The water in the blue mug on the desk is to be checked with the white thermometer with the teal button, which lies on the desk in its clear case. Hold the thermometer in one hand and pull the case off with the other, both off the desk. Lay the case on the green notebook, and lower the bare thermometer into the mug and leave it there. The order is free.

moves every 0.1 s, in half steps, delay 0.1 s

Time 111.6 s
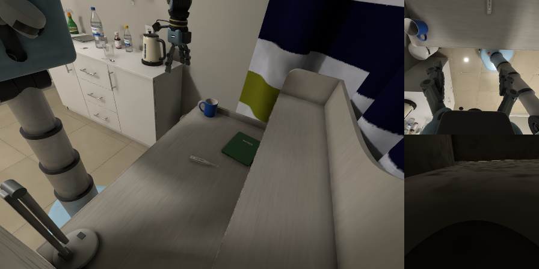C539 R391605277500600500456500410104e316573282 L479565434500600500456500410104e446471496

hold
R502504506500498498500 L502504500498500500500
R503512518500494494488 L504510498496500498500
R507524539501488484500 L508522497492500495500
R510534559502482476480 L512532495486498493500
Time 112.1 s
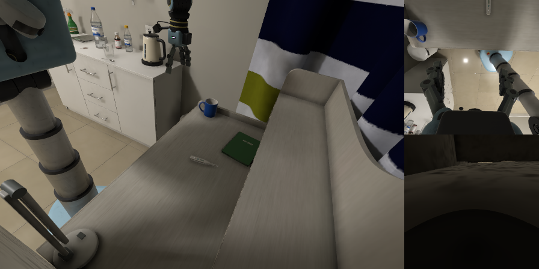C539 R392607280504600501460503409092e314575287 L480567433501600498456498410104e445475498

R513540571502478470500 L517542493482496493500
R514540577501478466488 L517548491483496491495
R517538573501480464500 L519552489485496491500
R519538568503480466486 L519550485485496489487e474614522
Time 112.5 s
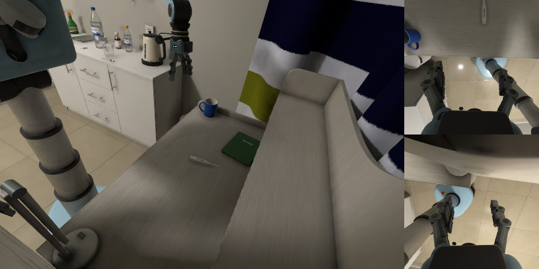C539 R394615295525597504475510404072e304577306 L484576432507599486458490410099e442496506

R522536562502480468500 L519550485487494489500e461658517
R524534562502480468486 L517552483487494489487
R526532560504480468500 L519554483489494491500
R528530554506480468486 L519554481491494491487
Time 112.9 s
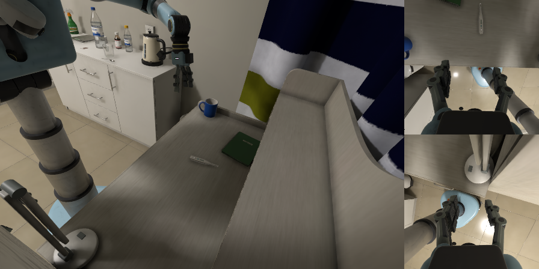C539 R399622307544589511491516402052e298577324 L488587429514596477460484410080e434525507

R531524548506480468500 L520556479495494492500
R533518547506480468486 L519560483497494492487
R533512543506482468500 L519562481499496492500
R531508538508484469488 L520564479499496492487
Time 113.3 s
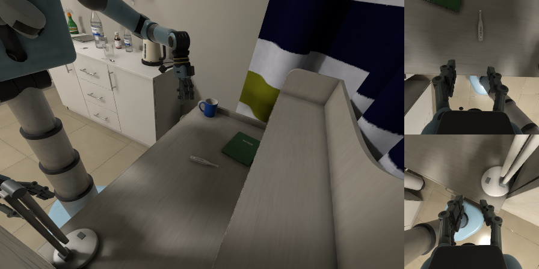C539 R405627316560577521508520402032e297576333 L493598425520594474463483409061e427551498

R530502534508484469500 L520564473501498492500
R530498530510484469500 L520566469502498494487
R530494526510486469500 L521570463504498496500
R528492522510488471500 L521574457506498496492
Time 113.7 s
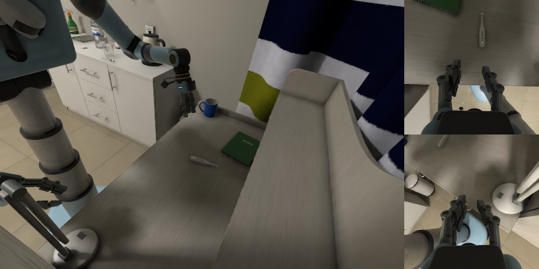C539 R411627323572561532523523405024e298576334 L497612420524594475464485408042e420570481

R527490520510488471500 L524574452508498495500
R525490520512490471500 L524574446508498495500
R525490520512492471500 L524574442510496495500
R525490518512494473500 L525574440510494497500
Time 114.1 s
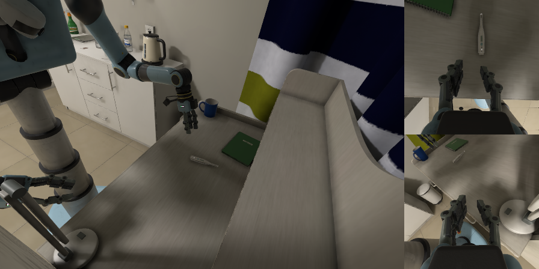C539 R417625327580544541534524409024e301578334 L502627410527594481465491407038e417583458

R523490518512496473500 L525568440510494495500
R523492516512498473500 L524562442510494495500
R523492516512500471500 L518550449508494495500
R523490514512502471500 L511532461506496496500
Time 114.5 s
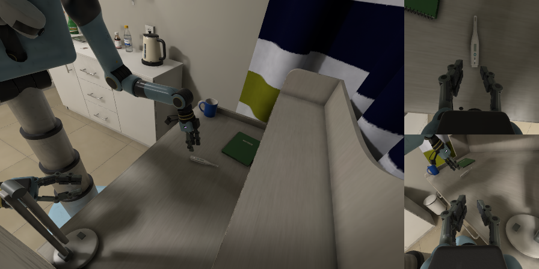C539 R421623331586524545540525412024e305580336 L507640398530595488469498405038e418586438

R523490512512506473500 L506516478504498496500
R521490510512508475500
R518492507510508479500
R512494503505508484500
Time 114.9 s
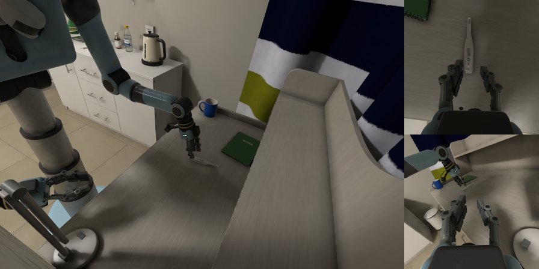C539 R426621333591504542540525412024e311582339 L508642395531594490470500405038e417586434

R506498502503504492500
hold
R500498500 L500500500
R500498500500500500500
hold
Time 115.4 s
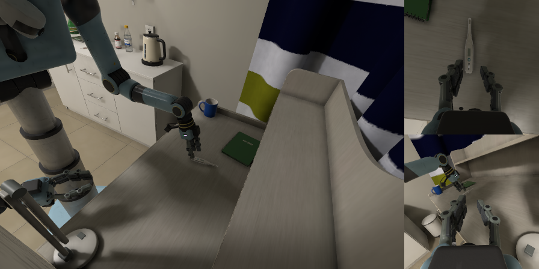C539 R427621333591501540539524411024e312582340 L508643395531594490470500405038e417586434

hold
L504502500
L508506503
L514514505500498500500
L516520505500496502500
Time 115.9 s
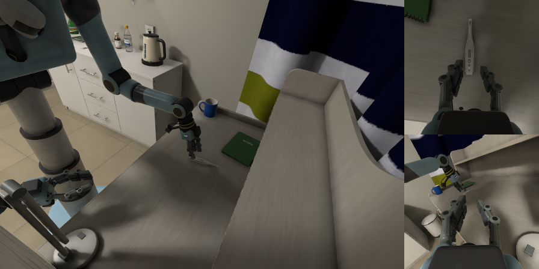C539 R427621333591501540539524411024e312582340 L509644396531594490470500404038e419586434

L514526501
L512526499500498500500
L508522499
L506516498
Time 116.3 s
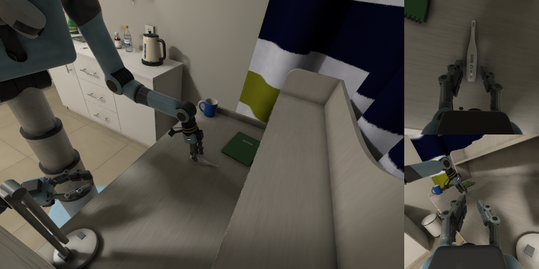C539 R427621333591501540539524411024e312582340 L512649396531595491472500404038e422585432

L504510498
L502506498
hold
hold
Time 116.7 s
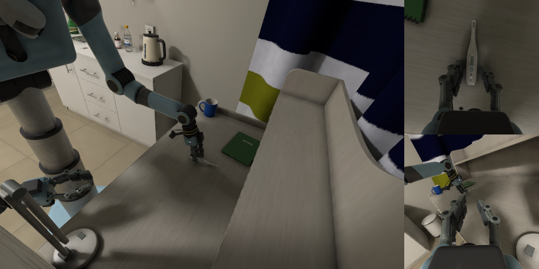C539 R427621333591501540539524411024e312582340 L513651396531595491472500404038e423585432

L500498500500500500462
hold
hold
hold
hold
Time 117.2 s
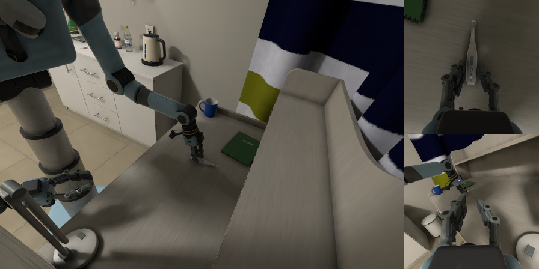C539 R427621333591501540539524411024e312582340 L513651396531595491472500404022e423585432

hold
hold
hold
L500494500
L500488500
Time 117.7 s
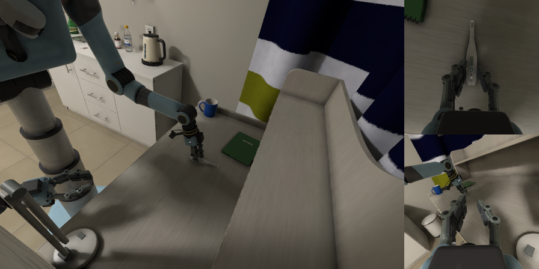C539 R427621333591501540539524411024e312582340 L513651396531595491472500404022e423585432

L498478500498498500500
L494472496496496502500
L487464489492492503500
L481462483486488505500
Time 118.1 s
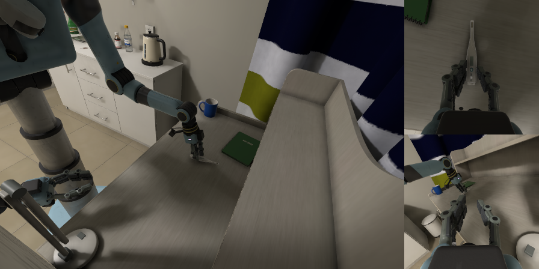C539 R427621333591501540539524411024e312582340 L512646395531595490474498404022e421585433

L474462476479482507500
L468466472475478508500
L464470469473476510500
L462474467473476512500
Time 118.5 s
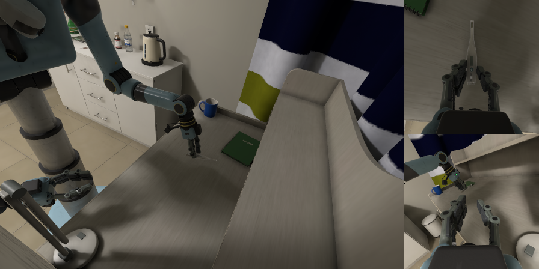C539 R427621333591501540539524411024e312582340 L506639390529594480487483402022e417587435

L460474465473476514500
L460474465473476516500
L460474465473476518500
L460474465474476520500
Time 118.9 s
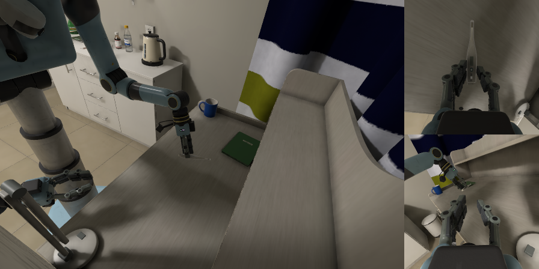C539 R427621333591501540539524411024e312582340 L499633383524591467506465407022e413587437

L460474465474478522500
L462474465474478522500
L462474467476478524500
L460474467478480526500
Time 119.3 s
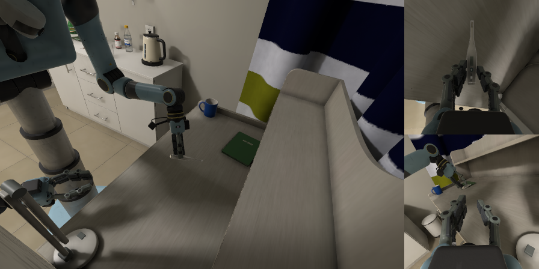C539 R427621333591501540539524411024e312582340 L491628376518587454526451417022e409588437

L460476465478480526500
L460476465478480528500
L460476465478482530500
L460476467480482531500
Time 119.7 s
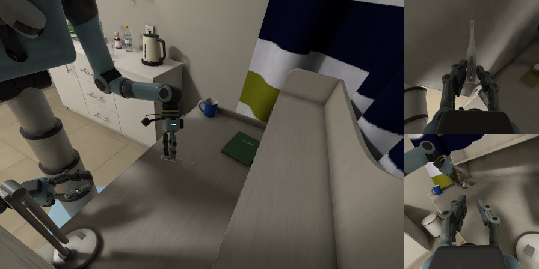C539 R427621333591501540539524411024e312582340 L483623369509582443547446430022e407588437

L462476467482484531500
L462476467484484533500
L462478469484486533500
L462478469483486535500
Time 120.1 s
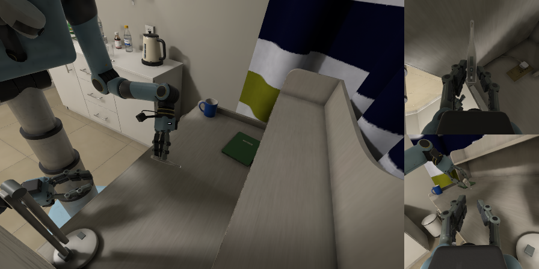C539 R427621333591501540539524411024e312582340 L475619362499575434566451443022e405589435

L462478469485486535500
L462478469485486535500
L464480469487488535500
L464480471487490537500
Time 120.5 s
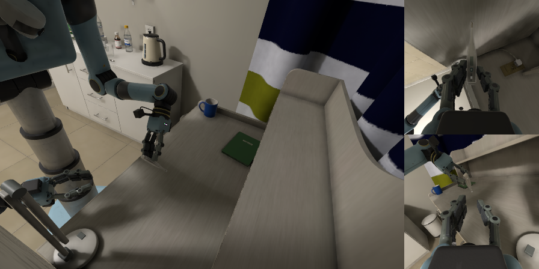C539 R427621333591501540539524411024e312582340 L467615356489566425582463456022e403589433

L466478471489492537500
L466480471489492537500
L466480471489492537500
L466482473491492537500
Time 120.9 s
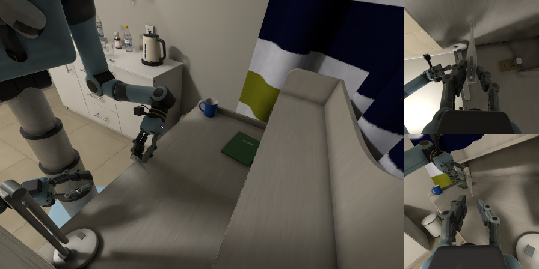C539 R427621333591501540539524411024e312582340 L461611350478555420591483463022e402589430

L466480473493494540500
L466480473493494540500
L468482474493496540500
L468484476493496540500
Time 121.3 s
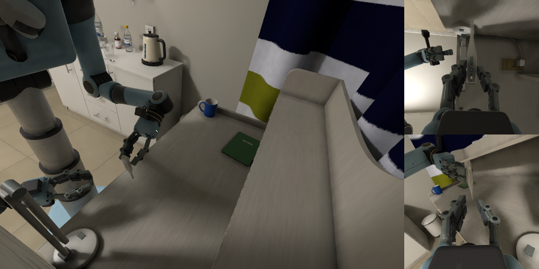C539 R427621333591501540539524411024e312582340 L454607345469543416595506468022e400589427

L470482476493496540500
L470482476495498538500
L473486480495500534500
L479488484496500526500
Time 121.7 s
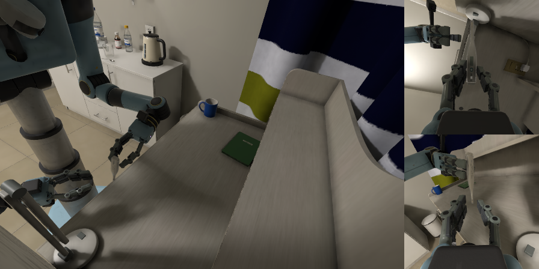C539 R427621333591501540539524411024e312582340 L448604340460530413590530469022e398589423

L487492489499498518500
L492494493499498512500
L496498498500500506500
hold
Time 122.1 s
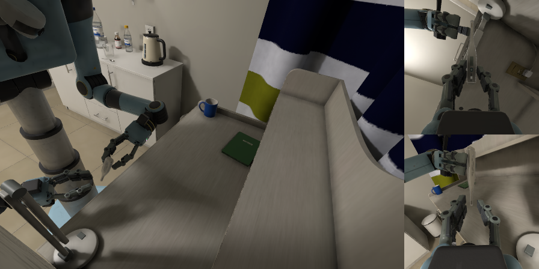C539 R427621333591501540539524411024e312582340 L445603338458524412586541469022e398588422

hold
R504502502
R508502507502502500500
R517502511
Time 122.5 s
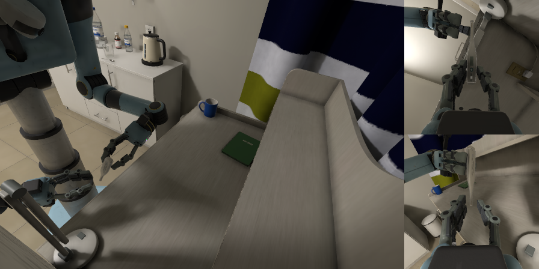C539 R427621333592500540539525411024e313582340 L445603338457524413586541469022e398588422

R523504514502504502500
R529504514502502502500
R529504514502502502500
R525500510
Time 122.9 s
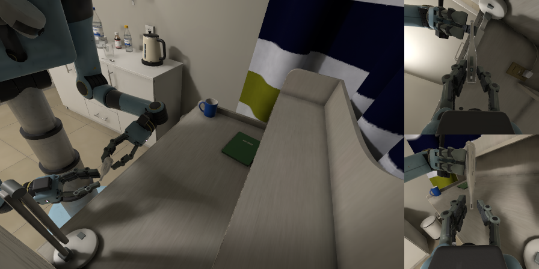C539 R433622336592501538537526411024e317583344 L445603338457524413586541469022e398588422

R520500507
R512500505
R506500502
R502500502
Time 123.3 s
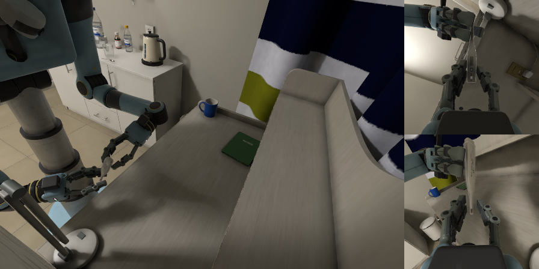C539 R436622338592501538537526411024e320584345 L445603338457524413586541469022e398588422

hold
R500500500
R500498500500500500476
hold
R500500500
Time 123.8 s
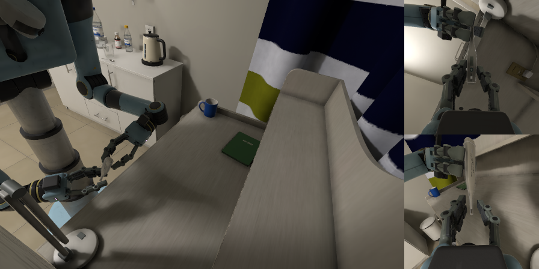C539 R436622338592501538537526411022e320584345 L445603338457524413586541469022e398588422

hold
hold
hold
hold
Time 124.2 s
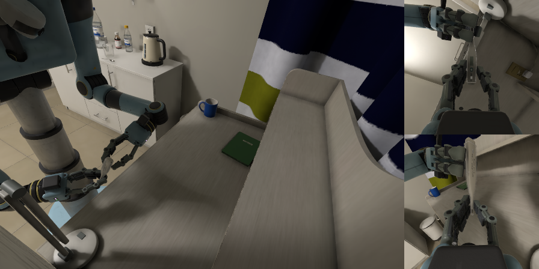C539 R436622338592501539537526411006e320584345 L445603337457524413586541469022e398588422

hold
L500498502498500500516
hold
hold
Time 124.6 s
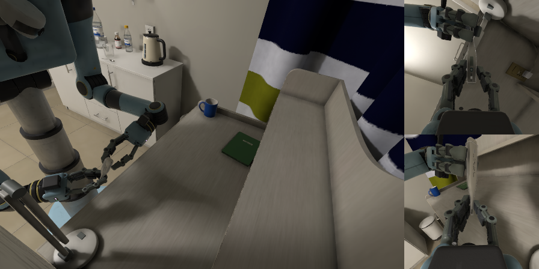C539 R436622338592501539537526411001e320584345 L445603337457524413586541469028e398588422

hold
hold
hold
hold
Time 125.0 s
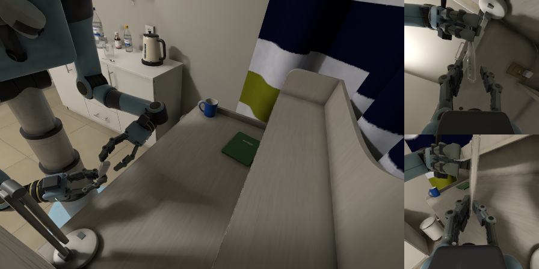C539 R436622338592501538537526411000e320584345 L445603338457523413586541469038e398588422

L500500504
L501500508
L505498512
L509498517
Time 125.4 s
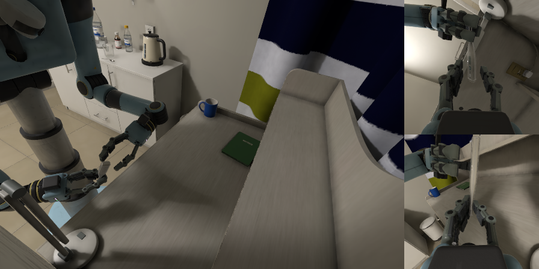C539 R436622338592501538537526411000e320584345 L445603339457523413586541469038e398589423

L510496521498502498500
R498500500496498502500 L510496525494506496500
R496502498492496501500 L510496527493512491500
R494504498490496503500 L508498529489516487500
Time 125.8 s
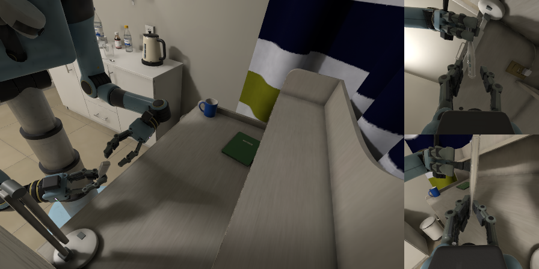C539 R436622338592502539537525411000e320584345 L447602343456522413586538466038e402589428

R492504497488494503500 L508498527485520483500
R492504497484492505500 L506498527484524479500
R492504495482492505500 L506498525482526477500
R492504495482492505500 L504498522482524475500
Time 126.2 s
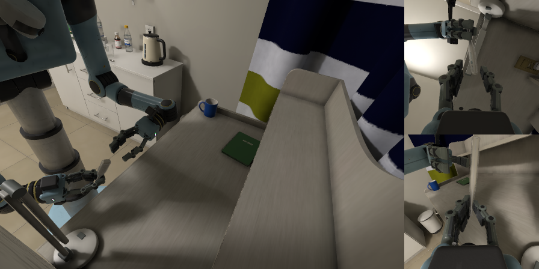C539 R434623337590509543541517410000e318584343 L449602349446520418584523450038e409588429

R492504497482492505500 L505498520482524475500
R492502497482492505500 L503496518482522473500
R494502496482492505500 L503496518482522473500
R494500496482492505500 L503494516482520471500
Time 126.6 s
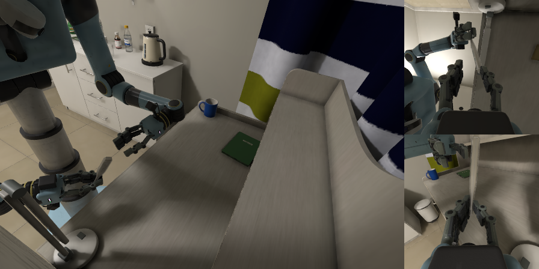C539 R433624336587517546545507411000e317584341 L450601353437522425577501436038e414587429

R494500498482492505500 L503494516482520471500
R494500498482492505500 L501494514482518469496
R494500498482492505500 L501494514482518469500
R494498498482492505500 L501496512482516467500
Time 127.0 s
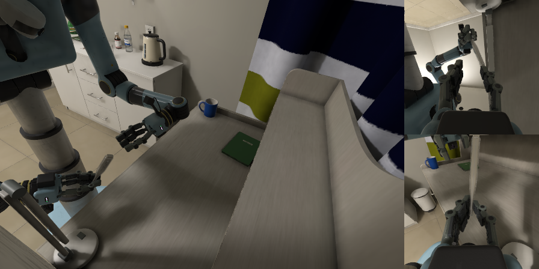C539 R432624335584526548550497414000e316583341 L450600356433527431565477428035e417587429

R494498498482492505500 L501496512484516467500
R496498498482492505500 L499496512484514467494
R496496500484492505500 L497494510484512467500
R498496500484492505500 L497496510485510465500
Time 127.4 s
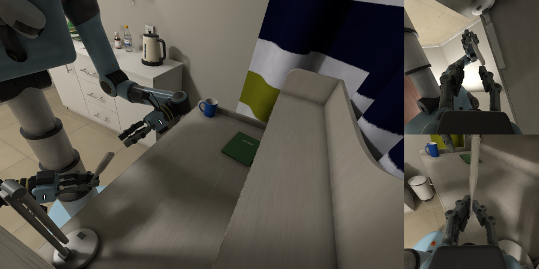C539 R431624335580535549555488418000e316583341 L450599358433535435549455425028e417587430

R496496500482492505500 L497496508485510465500
R498494498482492505500 L495496508487508463496
R496494500482492505500 L494496506487508463500
R498494500482492505500 L494498506487506465500
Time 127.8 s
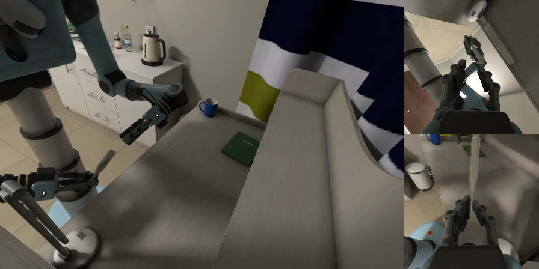C539 R430623335576544548560480423000e317583342 L449599360439546435530438428024e413587431

R498494502482492505500 L494500504487504465500
R500494502486494503500 L494502504488502469500
R498494500488494503500 L494500502492502473500
R498498500490496503500 L494500500493502481500
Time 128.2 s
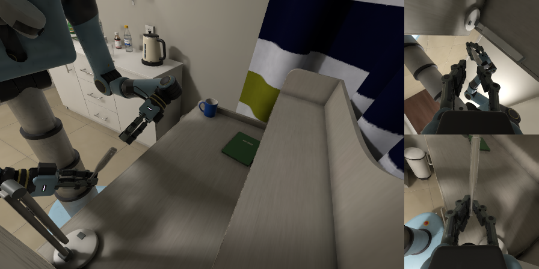C539 R430622335572551546565473429000e318583344 L448599361449553432512427433024e408588434

R500498500 L496500500497500488500
R500498502498498500500 L498500500498500494500
hold
hold
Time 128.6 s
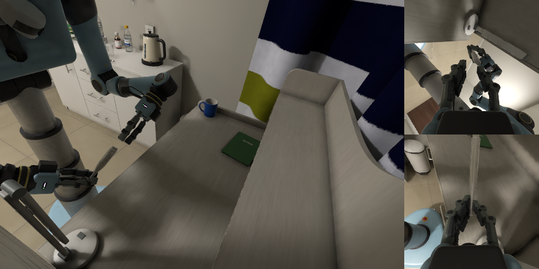C539 R430622335571554546567471431000e319583345 L448599361453556432506425434024e406589434

hold
R500500498498500500500 L498500500502498502500
R498500498496502500500 L496502498503494508500
R494500496494502500500 L492502493509490515500
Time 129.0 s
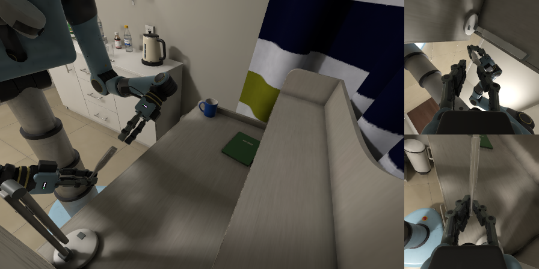C539 R430622335571554545566470432000e319583345 L447599360453556432508426434024e406589434

R490502495492502497500 L490504493512486521500
R489502491488502495500 L491504491514484525500
R485502489484504495500 L489506491516482527500
R485502489484504497500 L489504491516480529500
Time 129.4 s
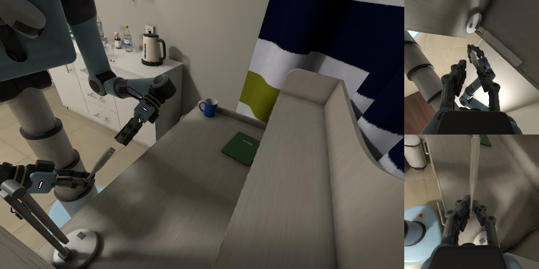C539 R427622333573556540564463433000e316582347 L445600359451554431528435429024e404589432

R485502489484504497500 L489504491516480529500
R487502489486504495500 L489506491516482527500
R491500491490504495500 L489506489518482527500
R492502493494502498500 L489504491516482527500
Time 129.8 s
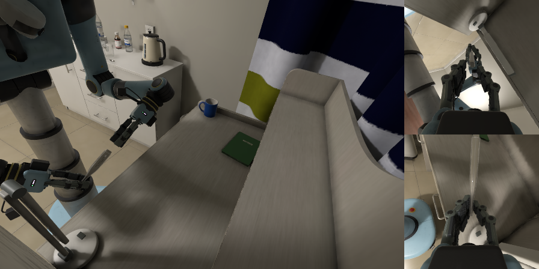C539 R425623331576557532562455435000e312580349 L443601357450552431549451428024e402589430

R496500496496500500500 L491504491514484525500
R498500498496500500500 L492504495511488519500
L494502496507492511500
L496500498504496504500
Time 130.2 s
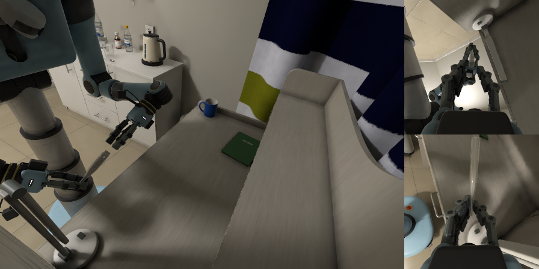C539 R424623330576558531561453436000e311579350 L442602355449550430561464430024e400589429

hold
hold
hold
L498500498
L496504496
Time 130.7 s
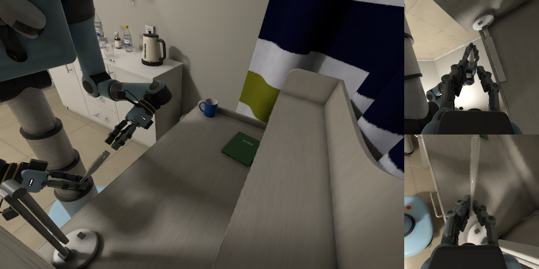C539 R424623330576558531561453436000e311579350 L441602355449551430562465430024e400589428

L493508491498500500500
L491510487
L489512485498502500500
L489512485
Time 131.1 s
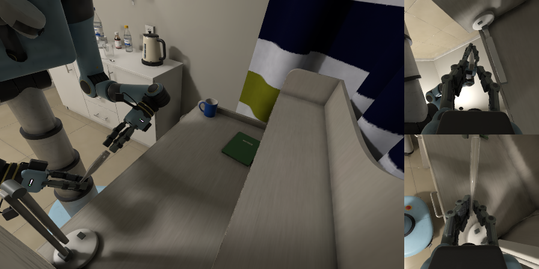C539 R424623330576558531561453436000e311579350 L440604353449550430562464430024e398589426

L489510487
L493506491
L494502494
hold
